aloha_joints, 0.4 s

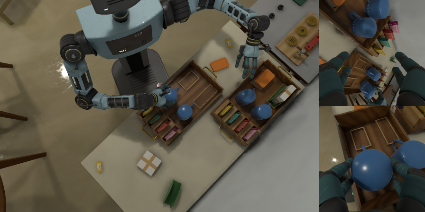R joints 31 19 -52 115 57 -79 65, 358 88 892, -2 64 -77, 100 3 0, 65, tips 19 -41 131, 19 40 131, -19 42 131, -19 -41 131. L joints -33 47 57 117 -91 80 -29, 398 462 995, 63 -32 -71, 67 -25 70, 94, tips 19 55 131, 19 -55 131, -19 -55 131, -19 55 131. Torso joints 683. Base. Camera 552 -34 2021, -14 5 -99, 38 93 -1
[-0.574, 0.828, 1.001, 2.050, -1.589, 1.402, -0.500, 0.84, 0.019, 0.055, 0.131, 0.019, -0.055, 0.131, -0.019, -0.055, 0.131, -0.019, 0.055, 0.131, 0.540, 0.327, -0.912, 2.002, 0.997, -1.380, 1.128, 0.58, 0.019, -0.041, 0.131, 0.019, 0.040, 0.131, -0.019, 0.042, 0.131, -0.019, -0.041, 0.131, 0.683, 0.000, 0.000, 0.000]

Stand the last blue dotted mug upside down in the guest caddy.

[-0.575, 0.826, 0.998, 2.052, -1.591, 1.398, -0.499, 0.84, 0.019, 0.056, 0.131, 0.019, -0.055, 0.131, -0.019, -0.056, 0.131, -0.019, 0.055, 0.131, 0.535, 0.331, -0.912, 2.002, 0.997, -1.377, 1.126, 0.45, 0.018, -0.027, 0.130, 0.019, 0.020, 0.129, -0.019, 0.021, 0.129, -0.019, -0.020, 0.129, 0.683, 0.000, 0.000, 0.000]
